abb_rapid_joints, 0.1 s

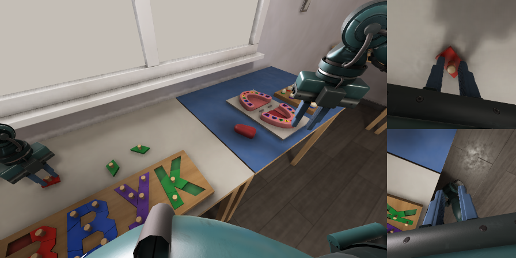R joints 86 78 -62 122 -78 111 77, 341 -346 237, 0 0 -100, -53 -85 0, 24. L joints 80 70 -95 91 -94 76 -103, 448 422 21, -1 0 -100, 82 -57 -1, 24. Torso joints 295. Base. Camera 110 -15 488, 71 -14 -69, -19 -98 0
T_ROB_R: MoveAbsJ [86.2,78.5,-62.1,121.5,-77.8,110.9,76.8], vmax, fine, tool0;
T_ROB_R: g_MoveTo 23.8;
T_ROB_L: MoveAbsJ [79.6,69.6,-94.9,91.1,-93.8,76.1,-102.9], vmax, fine, tool0;
T_ROB_L: g_MoveTo 23.7;
Set_torso [295.1];
Set_base [0.0,0.0,0.0];

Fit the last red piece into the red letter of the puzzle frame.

T_ROB_L: g_MoveTo 0.0;
Set_base [0.0,0.1,0.0];
